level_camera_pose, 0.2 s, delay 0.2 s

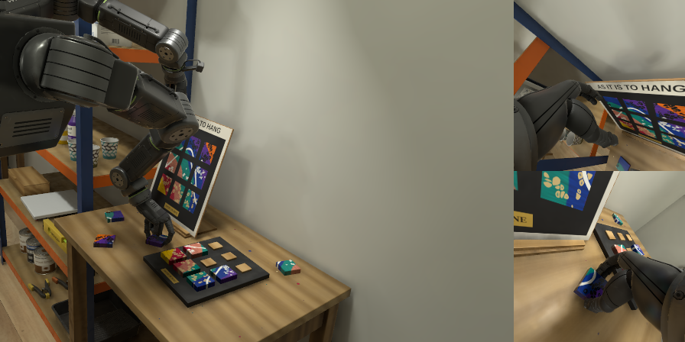R -219 590 1084, 0 100 0, 96 0 -28, 45, tips 13 11 105, 20 69 105, 6 69 105, -8 33 51, -18 33 46. L -207 235 1245, 0 100 0, 2 0 -100, 65, tips 12 0 105, 20 -78 105, 5 -78 105, -8 -34 55, -18 -33 50. Base. Camera 607, 4 31 95, 99 -11 0
R445648521500600500596500472045t500500500i500500500m500500500r500500500l500500500 L448559561500600500502500400065t500500500i500500500m500500500r500500500l500500500 B500500500

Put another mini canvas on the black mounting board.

R449634520500600500600500492031t500515498i499492499m500492498r500501498l500502497 Lr500500499
